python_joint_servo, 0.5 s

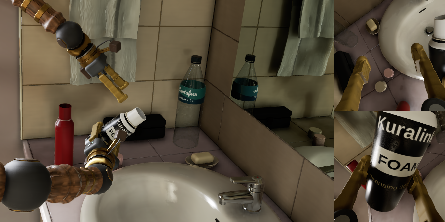R joints 81 -8 63 54 65 -32 75, 535 264 186, 18 98 3, 68 -10 -73, 57. L joints 153 42 11 107 -92 -19 -134, 580 358 289, 70 -6 -71, -15 -99 -6, 71. Torso joints 442. Camera 403 -939 790, 22 90 -39, 98 -19 10
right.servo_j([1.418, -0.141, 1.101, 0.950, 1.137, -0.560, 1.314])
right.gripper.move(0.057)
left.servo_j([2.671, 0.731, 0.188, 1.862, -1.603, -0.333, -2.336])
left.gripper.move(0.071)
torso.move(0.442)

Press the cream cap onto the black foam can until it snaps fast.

right.servo_j([1.244, -0.233, 1.193, 0.820, 1.002, -0.501, 0.501])
right.gripper.move(0.048)
left.servo_j([2.485, 0.959, 0.087, 1.748, -1.603, -0.200, -2.674])
